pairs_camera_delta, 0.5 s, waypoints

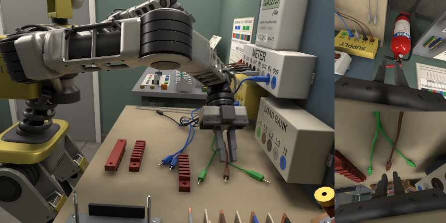R 142 107 599, 4 93 -36, 99 1 13, 16. L 127 -283 1062, 61 76 24, 4 -32 95, 21. Base. Camera 334, 4 -95 -32

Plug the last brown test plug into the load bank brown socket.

R: position x=-1 y=+6 z=+1 rotation rx=+0.0 ry=-0.3 rz=-0.1 grip=+13 | L: position x=+0 y=+0 z=+0 | base forward=+0 left=+0 turn_left=+0.0
